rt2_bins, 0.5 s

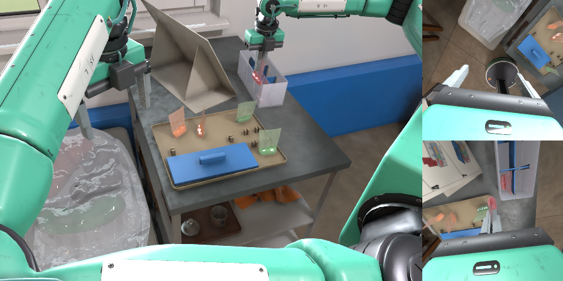R 625 -321 978, 1 1 -100, -51 -86 -1, 2. L 538 267 1159, 0 0 -100, 0 -100 0, 110. Base. Camera 127 510 1530, 46 -57 -68, -75 -66 5

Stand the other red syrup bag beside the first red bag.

0 117 51 123 128 128 122 242 128 128 128 128 128 128 0 128 128 128
